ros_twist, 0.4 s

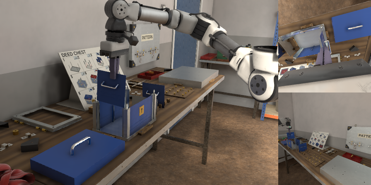R 736 108 238, 6 0 -100, 1 100 0, 2. Base. Camera 224 868 445, 45 -84 -28, -88 -48 2

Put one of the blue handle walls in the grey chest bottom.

twist: {linear: {x: -0.007, y: 0.000, z: -0.016}, angular: {x: 0.00, y: 0.00, z: 0.00}}
gripper: {position: 0.000}
cmd_vel: {linear: {x: 0.000, y: 0.000}, angular: {z: 0.000}}
